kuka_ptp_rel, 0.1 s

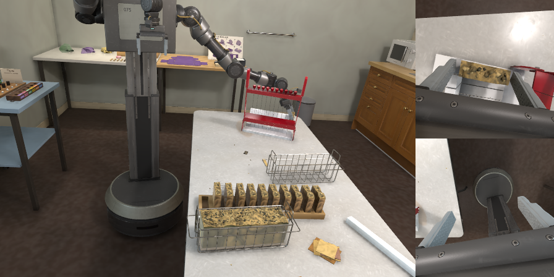R joints 129 -8 -98 121 -57 26 -137, 312 45 494, 0 0 -100, 0 -100 0, 110. L joints 6 41 80 41 -20 -54 -4, 219 907 118, 24 40 -88, 86 -51 0, 96. Torso joints 896. Base. Camera 1720 -39 750, -86 24 -44, 23 97 7

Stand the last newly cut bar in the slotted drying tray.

R: PTP_REL {A1 -0.01, A2 -0.14, A3 -0.04, A4 -0.22, A5 -0.02, A6 0.08, A7 -0.09}
L: PTP_REL {A1 0.07, A2 0.23, A3 -0.10, A4 -0.57, A5 0.15, A6 0.29, A7 -0.12}
